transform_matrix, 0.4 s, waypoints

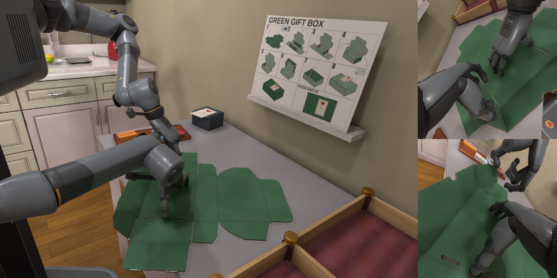R 469 17 9, 1 1 -100, 8 100 1, 96, tips 17 -26 116, 31 119 115, 6 122 117, -19 120 113. L 423 143 87, -25 5 -97, -95 19 25, 27, tips 17 -16 107, 27 -77 109, 6 -44 75, -13 -40 67. Base. Camera 559 -601 529, 2 89 -45, 100 0 4
right matrix: -0.996 0.083 0.014 0.469 0.083 0.997 0.010 0.017 -0.014 0.012 -1.000 0.009; gripper: 0.096; thumb: 0.017 -0.026 0.116; index: 0.031 0.119 0.115; middle: 0.006 0.122 0.117; ring: -0.019 0.120 0.113
left matrix: -0.194 -0.949 -0.248 0.423 -0.981 0.187 0.052 0.143 -0.003 0.253 -0.967 0.087; gripper: 0.027; thumb: 0.017 -0.016 0.107; index: 0.027 -0.077 0.109; middle: 0.006 -0.044 0.075; ring: -0.013 -0.040 0.067
base: 0.000 0.000 0.000

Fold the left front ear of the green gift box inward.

right matrix: -0.996 0.083 0.015 0.471 0.084 0.996 0.012 0.018 -0.014 0.013 -1.000 0.009; gripper: 0.095; index: 0.030 0.119 0.116; middle: 0.006 0.119 0.118; ring: -0.020 0.120 0.113
left matrix: -0.194 -0.949 -0.250 0.425 -0.981 0.187 0.051 0.145 -0.002 0.255 -0.967 0.085
base: 0.000 0.000 0.001
